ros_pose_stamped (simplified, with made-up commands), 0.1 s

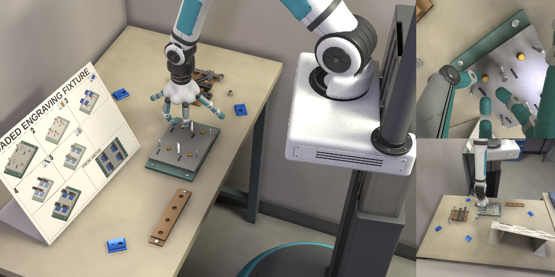R 485 -140 67, 0 0 -100, 19 98 0, 31, tips 0 -24 147, 112 -37 129, 14 19 147, -14 19 146, -113 -37 129. Base. Camera 160 1241 1364, 13 -70 -70, -98 -18 1
pose: {position: {x: 0.4852, y: -0.1402, z: 0.0674}, orientation: {x: 0.095, y: 0.995, z: -0.001, w: 0.001}}
gripper: {position: 0.0312}
thumb: {thumb_x: 0.0000, thumb_y: -0.0238, thumb_z: 0.1470}
index: {index_x: 0.1122, index_y: -0.0368, index_z: 0.1294}
middle: {middle_x: 0.0136, middle_y: 0.0189, middle_z: 0.1467}
ring: {ring_x: -0.0140, ring_y: 0.0191, ring_z: 0.1462}
little: {little_x: -0.1127, little_y: -0.0369, little_z: 0.1293}
base: {forward: 0.0000, left: 0.0000, turn_left: 0.000}

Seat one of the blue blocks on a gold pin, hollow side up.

pose: {position: {x: 0.4852, y: -0.1402, z: 0.0706}, orientation: {x: 0.095, y: 0.995, z: -0.001, w: 0.001}}
gripper: {position: 0.0348}
thumb: {thumb_x: 0.0000, thumb_y: -0.0268, thumb_z: 0.1470}
index: {index_x: 0.1120, index_y: -0.0368, index_z: 0.1296}
middle: {middle_x: 0.0156, middle_y: 0.0214, middle_z: 0.1468}
ring: {ring_x: -0.0160, ring_y: 0.0216, ring_z: 0.1472}
little: {little_x: -0.1131, little_y: -0.0366, little_z: 0.1289}
base: {forward: -0.0001, left: 0.0002, turn_left: 0.000}
